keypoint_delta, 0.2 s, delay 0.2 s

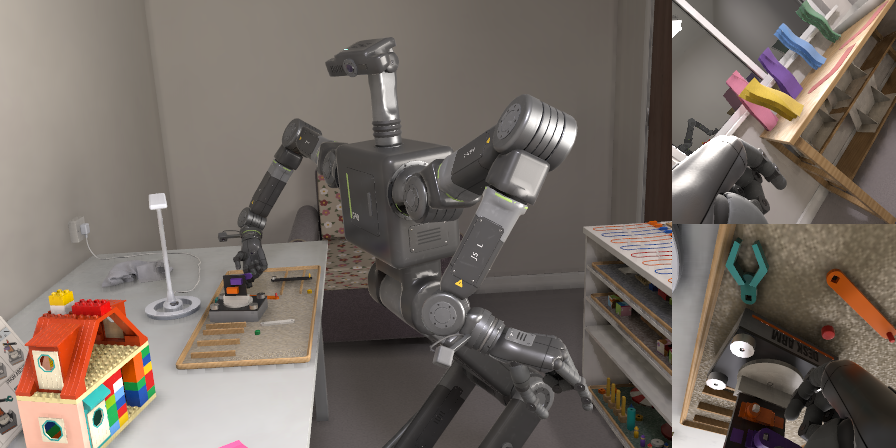R -315 580 1792, -17 3 -99, 25 97 -1, 13, tips 18 27 107, 17 67 108, 6 43 74, -10 40 66, -22 39 60. L 305 526 885, 44 89 -9, -76 42 49, 35, tips 15 -12 124, 15 -81 125, 7 -44 74, -10 -41 66, -22 -39 60. Base. Camera 696, -2 24 97, 100 7 0

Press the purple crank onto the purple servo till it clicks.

R505499543502503499499495500t500501500i500500500m500500500r500500499l500500500 L500500500496502502503498498t500500500i500500500m499500499r500500500l500500500 B500500500
